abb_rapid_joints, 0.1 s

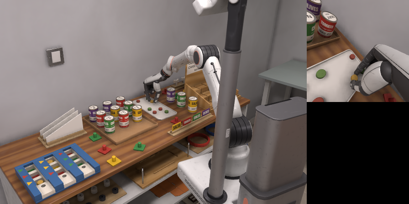R joints 7 43 74 29 45 -80, 816 20 27, 3 1 -100, 82 57 3, 9, tips 21 42 177, 23 82 179, 9 62 106, -14 57 94, -31 56 84. Torso joints 479. Base. Camera -713 709 820, 82 -38 -44, -42 -91 0
MoveAbsJ [6.8,43.4,74.1,29.5,44.8,-80.4], vmax, fine, tool0;
g_MoveTo 8.7;
Set_thumb [21.5,42.0,176.9];
Set_index [22.7,82.4,179.1];
Set_middle [8.9,61.6,105.6];
Set_ring [-13.8,56.9,93.9];
Set_little [-30.5,55.8,84.1];
Set_torso [478.7];
Set_base [0.0,0.0,0.0];

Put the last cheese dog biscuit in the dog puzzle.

MoveAbsJ [6.7,42.9,74.4,29.4,45.0,-80.3], vmax, fine, tool0;
g_MoveTo 0.0;
Set_thumb [21.5,45.0,175.9];
Set_index [22.8,80.1,177.8];
Set_middle [8.9,61.6,102.6];
Set_ring [-13.8,57.9,90.9];
Set_little [-29.5,55.8,82.1];
Set_base [0.0,-0.1,0.0];
